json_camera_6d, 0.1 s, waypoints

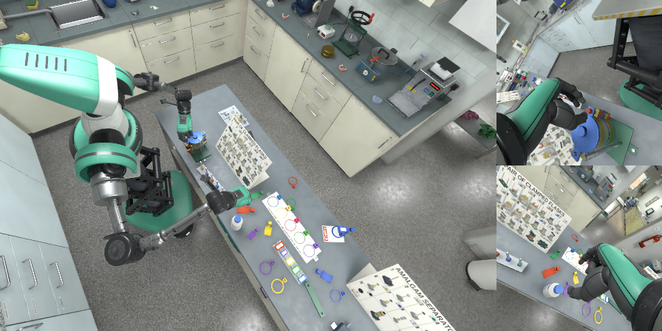R -46 141 932, -11 45 88, 79 -50 35, 36, tips 15 12 124, 15 81 125, 7 44 74, -10 40 66, -22 39 59. L -336 -154 1215, -2 48 88, 5 -88 48, 18, tips 15 -31 124, 23 -64 125, 6 -63 125, -10 -39 65, -22 -39 59. Base. Camera 1214, 10 -45 -88
{"right": {"position": [-0.046, 0.141, 0.932], "rotation": [-0.601, -0.738, 0.307, 0.792, -0.499, 0.351], "gripper": 0.036, "thumb": [0.015, 0.012, 0.124], "index": [0.015, 0.081, 0.125], "middle": [0.007, 0.044, 0.074], "ring": [-0.010, 0.040, 0.066], "little": [-0.022, 0.039, 0.059]}, "left": {"position": [-0.336, -0.154, 1.215], "rotation": [-0.998, -0.057, 0.010, 0.055, -0.878, 0.476], "gripper": 0.018, "thumb": [0.015, -0.031, 0.124], "index": [0.023, -0.064, 0.125], "middle": [0.006, -0.063, 0.125], "ring": [-0.010, -0.039, 0.065], "little": [-0.022, -0.039, 0.059]}, "base": [0.000, 0.000, 0.000]}

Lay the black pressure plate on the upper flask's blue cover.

{"right": {"position": [-0.046, 0.141, 0.933], "rotation": [-0.608, -0.732, 0.307, 0.786, -0.503, 0.358], "gripper": 0.036, "thumb": [0.015, 0.011, 0.124], "index": [0.016, 0.081, 0.125], "middle": [0.007, 0.044, 0.073], "ring": [-0.010, 0.040, 0.066], "little": [-0.021, 0.039, 0.059]}, "left": {"position": [-0.320, -0.210, 1.173], "rotation": [-0.973, 0.191, -0.133, -0.230, -0.869, 0.438], "gripper": 0.018, "thumb": [0.015, -0.029, 0.124], "index": [0.025, -0.064, 0.125], "middle": [0.006, -0.063, 0.125], "ring": [-0.010, -0.039, 0.066], "little": [-0.021, -0.039, 0.059]}, "base": [0.000, 0.000, -0.001]}
